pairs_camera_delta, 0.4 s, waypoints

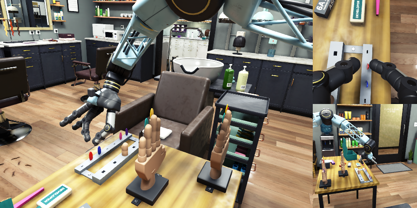R -222 115 721, -31 93 -18, -88 -21 44, 15, tips 0 -20 176, 30 123 158, 0 18 178, -30 122 159. Base. Camera 493, 5 -93 -37

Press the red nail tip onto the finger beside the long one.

position x=-10 y=+46 z=+22 rotation rx=+0.1 ry=+0.3 rz=+0.6 grip=+1 thumb thumb_x=+0 thumb_y=-1 thumb_z=+0 index index_x=+0 index_y=+2 index_z=-2 middle middle_x=+0 middle_y=+0 middle_z=+0 ring ring_x=+0 ring_y=+3 ring_z=-2 | base forward=+0 left=+0 turn_left=+0.0
